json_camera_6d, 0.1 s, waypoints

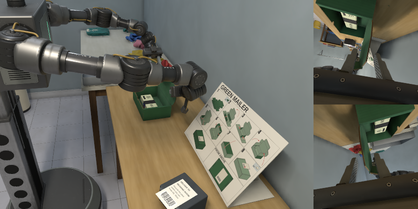R 92 -62 1162, -27 -2 96, -96 11 -27, 39. L -2 -224 1418, 24 87 -44, 95 -12 29, 39. Base. Camera 1529, 5 -85 -52
{"right": {"position": [0.092, -0.062, 1.162], "rotation": [0.096, 0.994, 0.048, -0.957, 0.106, -0.269], "gripper": 0.039}, "left": {"position": [-0.002, -0.224, 1.418], "rotation": [-0.202, 0.486, 0.851, 0.949, -0.120, 0.293], "gripper": 0.039}, "base": [0.000, 0.000, 0.000]}

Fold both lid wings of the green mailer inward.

{"right": {"position": [0.090, -0.062, 1.166], "rotation": [0.097, 0.994, 0.049, -0.957, 0.107, -0.269], "gripper": 0.000}, "left": {"position": [-0.002, -0.222, 1.417], "rotation": [-0.199, 0.485, 0.851, 0.949, -0.123, 0.291], "gripper": 0.000}, "base": [0.000, 0.000, 0.000]}
